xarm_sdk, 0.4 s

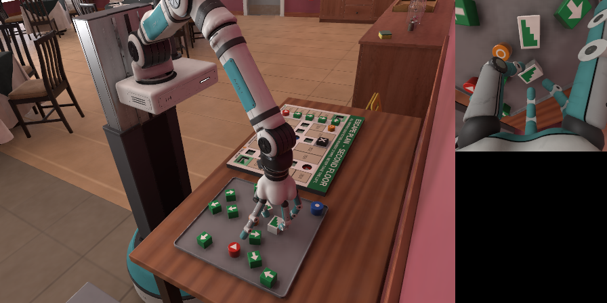R 632 -137 48, 0 0 -100, 100 4 0, 45, tips 0 -30 147, 113 -36 129, 18 24 147, -18 25 147, -108 -35 133. Base. Camera 956 -676 689, -55 63 -55, 78 61 -9
arm.set_servo_cartesian([632.1, -136.5, 48.2, -179.9, -0.1, 92.0])
arm.set_gripper_position(240)
arm.move_thumb(0.0, -30.1, 146.6)
arm.move_index(112.9, -36.5, 129.1)
arm.move_middle(17.7, 24.5, 146.6)
arm.move_ring(-17.8, 24.8, 146.9)
arm.move_little(-108.5, -35.1, 133.2)
base.move(0.0, 0.0, 0.0)

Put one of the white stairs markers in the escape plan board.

arm.set_servo_cartesian([633.0, -136.3, 34.6, -179.9, 0.0, 91.9])
arm.set_gripper_position(183)
arm.move_thumb(0.0, -24.7, 146.7)
arm.move_index(113.0, -36.5, 129.4)
arm.move_middle(15.2, 21.0, 146.6)
arm.move_ring(-15.3, 20.3, 146.9)
arm.move_little(-111.6, -36.3, 130.0)
base.move(-0.1, -0.1, 0.0)
